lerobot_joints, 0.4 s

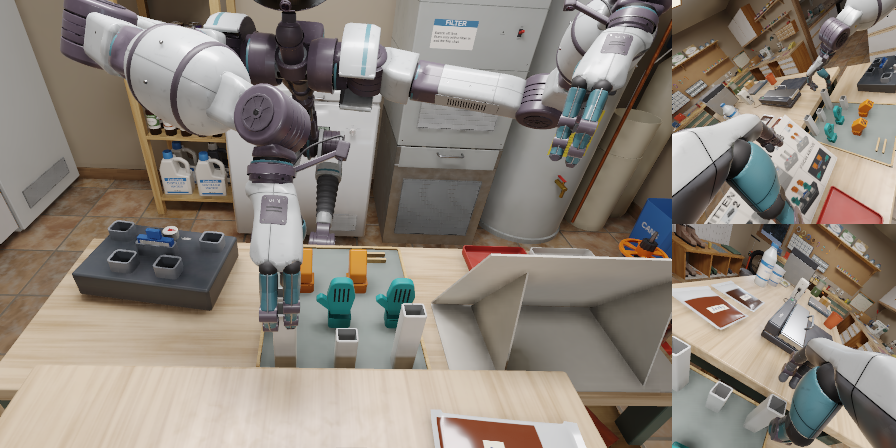R joints 144 11 -105 79 -104 65 -114, 890 146 174, 1 0 -100, 99 13 1, 59, tips 21 19 153, 34 98 155, 9 98 154. L joints 96 80 -19 97 96 -95 -9, 621 574 354, 1 0 -100, -91 42 0, 119, tips 22 14 152, 30 -130 154, 6 -130 154. Torso joints 290. Base. Camera 1287 248 608, -80 -7 -59, -12 99 5
{"right_j1.pos": 144.1, "right_j2.pos": 11.0, "right_j3.pos": -105.1, "right_j4.pos": 78.5, "right_j5.pos": -104.1, "right_j6.pos": 64.5, "right_j7.pos": -113.7, "right_grip.pos": 49, "right_thumb_x.pos": 20.9, "right_thumb_y.pos": 18.5, "right_thumb_z.pos": 153.0, "right_index_x.pos": 33.9, "right_index_y.pos": 97.5, "right_index_z.pos": 154.9, "right_middle_x.pos": 8.7, "right_middle_y.pos": 97.7, "right_middle_z.pos": 154.2, "left_j1.pos": 96.3, "left_j2.pos": 80.0, "left_j3.pos": -19.1, "left_j4.pos": 96.6, "left_j5.pos": 96.1, "left_j6.pos": -95.3, "left_j7.pos": -8.7, "left_grip.pos": 100, "left_thumb_x.pos": 21.5, "left_thumb_y.pos": 13.7, "left_thumb_z.pos": 151.9, "left_index_x.pos": 29.9, "left_index_y.pos": -129.7, "left_index_z.pos": 153.6, "left_middle_x.pos": 5.8, "left_middle_y.pos": -130.2, "left_middle_z.pos": 154.5, "t1.pos": 289.8, "forward.pos": 0.0, "left.pos": 0.0, "turn_left.pos": 0.0}

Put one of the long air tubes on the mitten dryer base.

{"right_j1.pos": 142.1, "right_j2.pos": 11.5, "right_j3.pos": -105.7, "right_j4.pos": 79.4, "right_j5.pos": -105.5, "right_j6.pos": 62.8, "right_j7.pos": -113.2, "right_grip.pos": 33, "right_thumb_x.pos": 20.9, "right_thumb_y.pos": 30.2, "right_thumb_z.pos": 153.1, "right_index_x.pos": 33.9, "right_index_y.pos": 86.8, "right_index_z.pos": 154.9, "right_middle_x.pos": 8.7, "right_middle_y.pos": 87.2, "right_middle_z.pos": 154.2, "left_j1.pos": 96.3, "left_j2.pos": 80.1, "left_j3.pos": -19.1, "left_j4.pos": 96.7, "left_j5.pos": 96.1, "left_j6.pos": -95.3, "left_j7.pos": -8.7, "left_grip.pos": 100, "left_thumb_x.pos": 21.5, "left_thumb_y.pos": 13.7, "left_thumb_z.pos": 151.9, "left_index_x.pos": 29.9, "left_index_y.pos": -129.7, "left_index_z.pos": 153.6, "left_middle_x.pos": 5.8, "left_middle_y.pos": -130.2, "left_middle_z.pos": 154.5, "t1.pos": 289.8, "forward.pos": 0.0, "left.pos": -0.1, "turn_left.pos": 0.0}
